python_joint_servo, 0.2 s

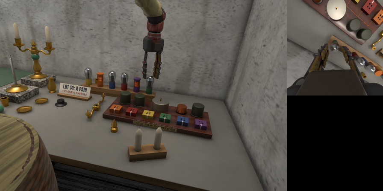R joints 16 57 13 45 0 65 129, 811 -220 145, -1 0 -100, -58 81 0, 50. Torso joints 274. Camera -91 -339 423, 90 15 -40, 19 -98 8
arm.servo_j([0.274, 0.994, 0.229, 0.778, -0.006, 1.142, 2.247])
arm.gripper.move(0.050)
torso.move(0.274)

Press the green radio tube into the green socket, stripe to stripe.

arm.servo_j([0.275, 1.000, 0.245, 0.785, -0.005, 1.106, 2.247])
arm.gripper.move(0.032)
